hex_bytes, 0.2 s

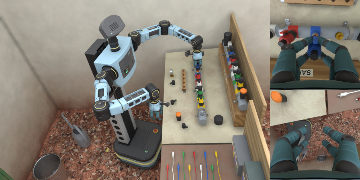R -93 1164 1004, 0 100 0, -30 0 -95, 35, tips 18 -25 131, 19 26 131, -19 25 131, -19 -25 131. L 250 1222 1508, 0 100 0, 9 0 100, 6, tips 19 11 129, 19 -12 130, -19 -11 130, -19 10 130. Base. Camera 1380, -14 67 73, 98 20 0

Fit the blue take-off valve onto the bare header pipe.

800800800800800800B0A80080080080080080080080080080080080080880881D80C7F07E4FFF800800800800800800800800800800800800800800800
